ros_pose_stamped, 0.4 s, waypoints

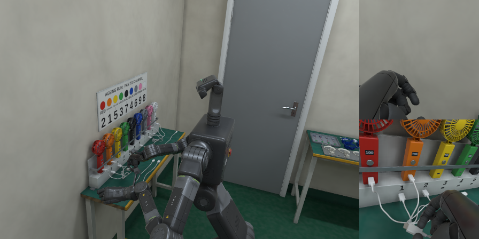R 476 -55 106, 29 25 -92, 76 -65 7, 2, tips 18 34 106, 18 57 108, 7 45 63, -10 43 56, -22 42 51. L 435 261 162, 68 -32 -66, -65 -68 -34, 9, tips 17 -30 107, 18 -65 108, 7 -44 74, -10 -40 66, -21 -39 59. Base. Camera -201 1160 1023, 28 -88 -38, -94 -33 7
right_pose: {position: {x: 0.4756, y: -0.0548, z: 0.1059}, orientation: {x: -0.888, y: -0.418, z: -0.187, w: 0.051}}
right_gripper: {position: 0.0023}
right_thumb: {thumb_x: 0.0178, thumb_y: 0.0340, thumb_z: 0.1060}
right_index: {index_x: 0.0183, index_y: 0.0573, index_z: 0.1084}
right_middle: {middle_x: 0.0066, middle_y: 0.0453, middle_z: 0.0627}
right_ring: {ring_x: -0.0104, ring_y: 0.0430, ring_z: 0.0563}
right_little: {little_x: -0.0220, little_y: 0.0418, little_z: 0.0510}
left_pose: {position: {x: 0.4350, y: 0.2611, z: 0.1619}, orientation: {x: -0.819, y: 0.402, z: -0.409, w: 0.007}}
left_gripper: {position: 0.0094}
left_thumb: {thumb_x: 0.0172, thumb_y: -0.0298, thumb_z: 0.1065}
left_index: {index_x: 0.0179, index_y: -0.0647, index_z: 0.1075}
left_middle: {middle_x: 0.0066, middle_y: -0.0437, middle_z: 0.0737}
left_ring: {ring_x: -0.0100, ring_y: -0.0399, ring_z: 0.0661}
left_little: {little_x: -0.0213, little_y: -0.0388, little_z: 0.0594}
base: {forward: 0.0000, left: 0.0000, turn_left: 0.000}

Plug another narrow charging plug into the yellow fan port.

right_pose: {position: {x: 0.4928, y: -0.1125, z: 0.1056}, orientation: {x: -0.939, y: -0.267, z: -0.214, w: 0.026}}
right_gripper: {position: 0.0004}
right_thumb: {thumb_x: 0.0178, thumb_y: 0.0365, thumb_z: 0.1051}
right_index: {index_x: 0.0193, index_y: 0.0533, index_z: 0.1058}
right_middle: {middle_x: 0.0066, middle_y: 0.0454, middle_z: 0.0630}
right_ring: {ring_x: -0.0106, ring_y: 0.0427, ring_z: 0.0567}
right_little: {little_x: -0.0215, little_y: 0.0417, little_z: 0.0514}
left_pose: {position: {x: 0.4349, y: 0.2616, z: 0.1615}, orientation: {x: -0.819, y: 0.402, z: -0.409, w: 0.007}}
left_gripper: {position: 0.0091}
left_index: {index_x: 0.0178, index_y: -0.0645, index_z: 0.1074}
left_middle: {middle_x: 0.0066, middle_y: -0.0437, middle_z: 0.0738}
left_ring: {ring_x: -0.0101, ring_y: -0.0400, ring_z: 0.0663}
left_little: {little_x: -0.0210, little_y: -0.0389, little_z: 0.0594}
base: {forward: 0.0000, left: 0.0006, turn_left: 0.000}
